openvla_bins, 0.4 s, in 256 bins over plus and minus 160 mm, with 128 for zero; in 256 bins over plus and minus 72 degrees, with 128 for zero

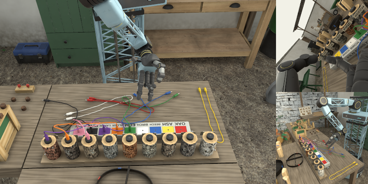R 87 -35 1114, 23 78 -58, -46 61 64, 22, tips 0 -24 158, 30 123 159, 0 22 160, -30 116 165. Camera 1751, -1 -73 -69

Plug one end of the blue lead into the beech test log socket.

110 115 155 154 84 156 37 128 128 128 128 128 128 128 128 128 128 128 128
